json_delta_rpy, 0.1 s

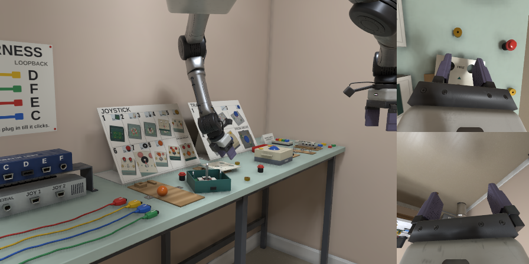R 537 87 247, 0 0 -100, 0 100 0, 94. L 147 515 65, 49 37 -79, 59 -81 0, 45. Base. Camera -45 -825 362, 5 99 -15, 100 -5 1

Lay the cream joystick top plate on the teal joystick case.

{"left": {"position": {"x": 0.4, "y": 0.3, "z": -5.4}}}
